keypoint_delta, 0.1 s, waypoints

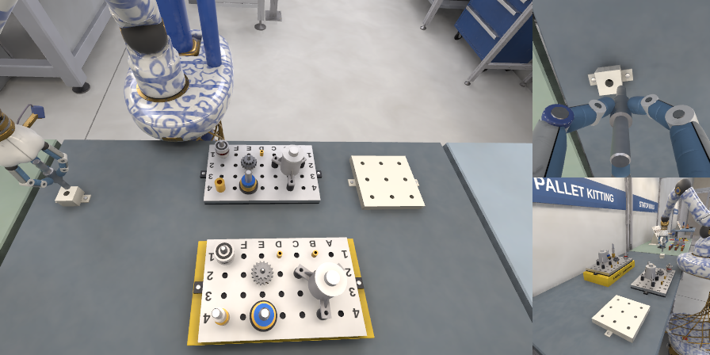R -485 534 327, 0 100 1, 81 0 -58, 16, tips 0 -16 146, 14 8 146, -14 7 146. Base. Camera 1525, 4 85 53, 100 -5 0

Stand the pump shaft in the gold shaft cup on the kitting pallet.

R526489499512500493490500509t500516492i479488486m521489487 B500499500
